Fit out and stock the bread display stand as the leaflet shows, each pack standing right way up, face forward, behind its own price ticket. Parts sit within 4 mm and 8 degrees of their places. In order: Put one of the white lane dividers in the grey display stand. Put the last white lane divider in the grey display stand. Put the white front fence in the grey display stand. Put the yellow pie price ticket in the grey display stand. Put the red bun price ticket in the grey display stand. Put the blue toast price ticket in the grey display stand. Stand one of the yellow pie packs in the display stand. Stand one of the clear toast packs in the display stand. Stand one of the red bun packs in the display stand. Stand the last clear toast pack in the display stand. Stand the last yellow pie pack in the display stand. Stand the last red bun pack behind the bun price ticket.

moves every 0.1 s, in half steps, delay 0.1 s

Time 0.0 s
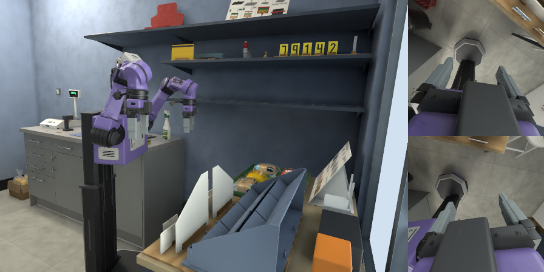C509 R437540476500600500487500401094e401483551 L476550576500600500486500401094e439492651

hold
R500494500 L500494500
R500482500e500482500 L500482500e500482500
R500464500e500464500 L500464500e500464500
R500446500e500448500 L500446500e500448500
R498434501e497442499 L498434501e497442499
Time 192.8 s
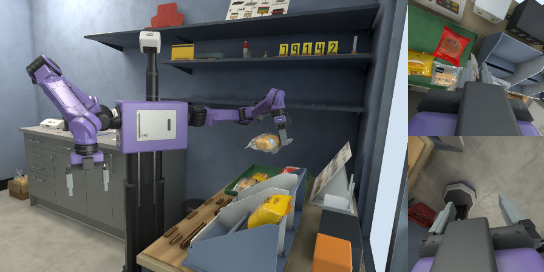C509 R403584449500600500412500452094e346485493 L588555531524595480473487405018e555531620

L446460374466474479500
L445462376464474479500
L447464379462474478500e510510419
L455468379462476478500e506516416
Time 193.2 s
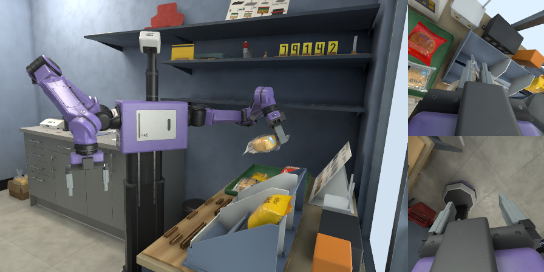C509 R403584449500600500412500452094e346485493 L580548510539586468485471405018e558532608

L463470382460476476500
L473474383460478476500
L483480386458480476500
L493486387458484478500
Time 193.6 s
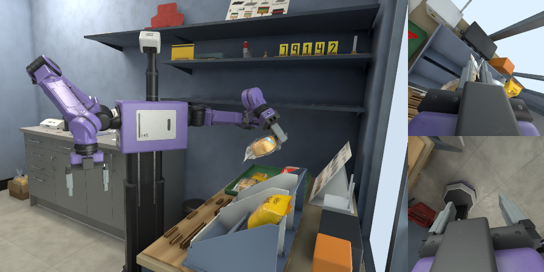C509 R403584449500600500412500452094e346485493 L574543491555572457493453412018e559534593

L502492390456486478500e487526426
L508496392458486478500e484530430
L512496397458488476500e482534436
L512496413464490479500e481532444
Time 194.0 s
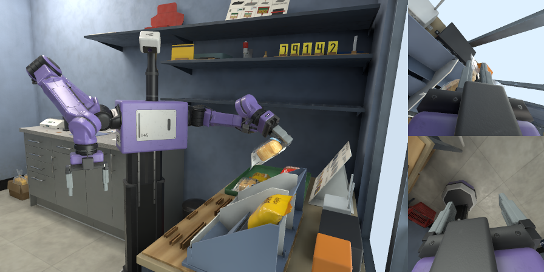C509 R403584449500600500412500452094e346485493 L574542473566553448494434425018e557537580

L510498433471492483500e482524452
L506500460e488518473
L504502482490498495500
hold
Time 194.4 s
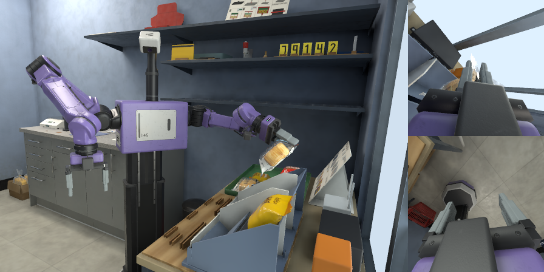C509 R403584449500600500412500452094e346485493 L575541462573540444491424435018e554541572

L502500500
hold
hold
hold
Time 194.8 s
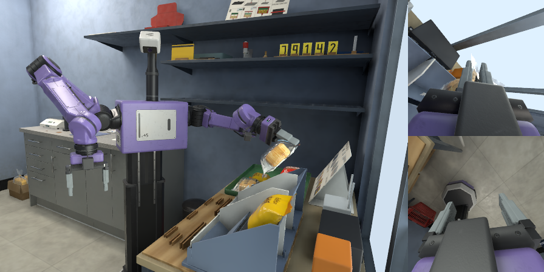C509 R403584449500600500412500452094e346485493 L575541461573538443491424436018e554542571

hold
hold
hold
hold
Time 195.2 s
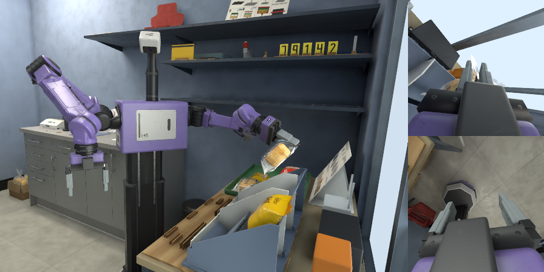C509 R403584449500600500412500452094e346485493 L575541461573538443491424436018e554542571

hold
hold
hold
hold
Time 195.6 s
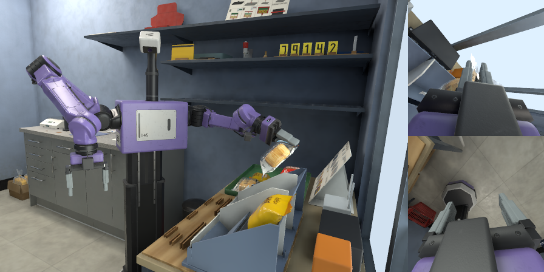C509 R403584449500600500412500452094e346485493 L575541461573538443491424436018e554542571

hold
hold
hold
hold
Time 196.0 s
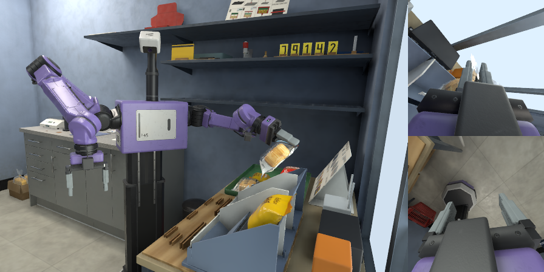C509 R403584449500600500412500452094e346485493 L575541461573538443491424436018e554542571

hold
hold
hold
hold
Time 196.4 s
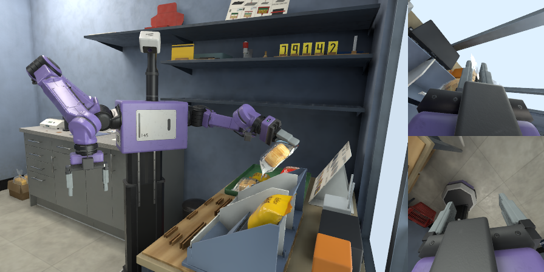C509 R403584449500600500412500452094e346485493 L575541461573538443491424436018e554542571

hold
hold
hold
hold
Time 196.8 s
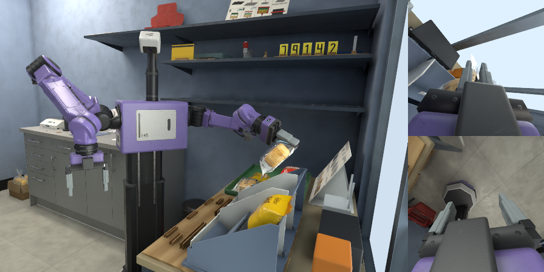C509 R403584449500600500412500452094e346485493 L575541461573538443491424436018e554542571

hold
hold
hold
hold
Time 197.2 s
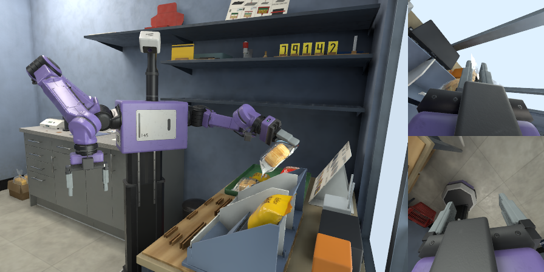C509 R403584449500600500412500452094e346485493 L575541461573538443491424436018e554542571

hold
hold
hold
hold
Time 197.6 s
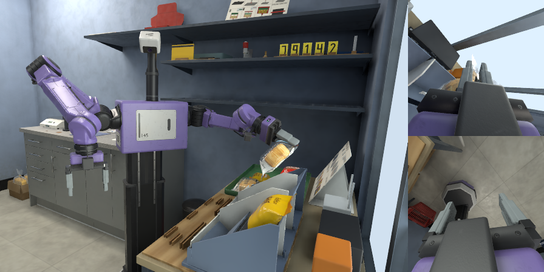C509 R403584449500600500412500452094e346485493 L575541461573538443491424436018e554542571

hold
hold
hold
hold
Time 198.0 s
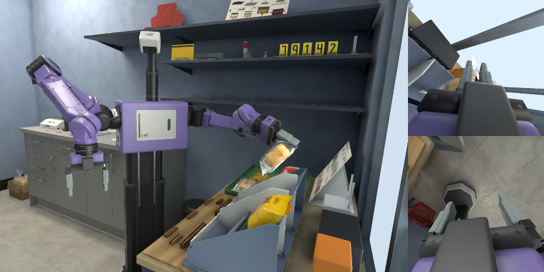C509 R403584449500600500412500452094e346485493 L575541461573538443491424436018e554542571

hold
hold
hold
hold
